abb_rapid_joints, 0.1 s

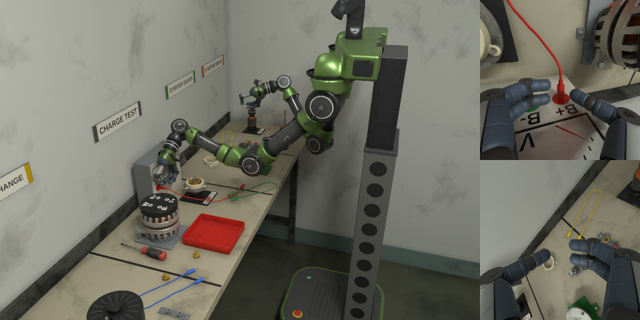R joints 25 9 134 50 -79 117, 581 -329 258, 71 -7 -70, -52 -72 -46, 25, tips 0 -22 130, 12 21 131, -12 21 131. L joints -3 38 72 -57 -97 -107, 698 315 115, 6 28 -96, 10 95 28, 26, tips 0 22 129, 12 -21 130, -12 -21 131. Torso joints 619. Base. Camera -121 1607 964, 32 -84 -44, -94 -35 -2
T_ROB_R: MoveAbsJ [25.4,8.5,133.6,49.6,-78.5,116.8], vmax, fine, tool0;
T_ROB_R: g_MoveTo 25.3;
T_ROB_R: Set_thumb [0.0,-21.9,129.7];
T_ROB_R: Set_index [11.5,20.5,130.7];
T_ROB_R: Set_middle [-11.5,20.5,130.7];
T_ROB_L: MoveAbsJ [-3.3,38.0,72.1,-56.9,-97.3,-107.2], vmax, fine, tool0;
T_ROB_L: g_MoveTo 25.5;
T_ROB_L: Set_thumb [0.0,21.9,129.2];
T_ROB_L: Set_index [11.5,-20.6,130.4];
T_ROB_L: Set_middle [-11.5,-20.7,130.6];
Set_torso [618.9];
Set_base [0.0,0.0,0.0];

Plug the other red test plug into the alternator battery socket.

T_ROB_R: MoveAbsJ [25.5,8.5,133.6,49.6,-78.5,116.8], vmax, fine, tool0;
T_ROB_R: g_MoveTo 25.5;
T_ROB_R: Set_thumb [0.0,-22.1,129.8];
T_ROB_R: Set_index [11.5,20.8,130.7];
T_ROB_R: Set_middle [-11.5,20.8,130.7];
T_ROB_L: MoveAbsJ [-5.7,31.6,84.9,-56.7,-94.8,-113.9], vmax, fine, tool0;
T_ROB_L: g_MoveTo 25.9;
T_ROB_L: Set_thumb [0.0,22.4,129.8];
T_ROB_L: Set_index [11.5,-21.3,130.5];
T_ROB_L: Set_middle [-11.5,-20.6,130.7];
